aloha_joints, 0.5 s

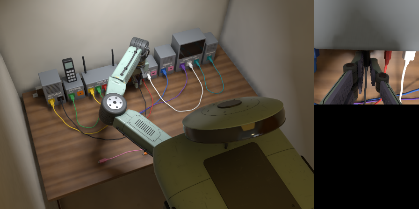R joints -40 102 94 83 -101 -86 -44, 816 -15 857, 3 0 -100, 2 -100 0, 10. Torso joints 620. Base. Camera -213 396 2123, 54 -28 -79, -39 -92 6
[-0.701, 1.779, 1.641, 1.451, -1.760, -1.504, -0.760, 0.08, 0.620, 0.000, 0.000, 0.000]

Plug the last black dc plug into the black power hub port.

[-0.662, 1.779, 1.660, 1.368, -1.770, -1.496, -0.715, 0.00, 0.619, 0.000, 0.000, 0.000]
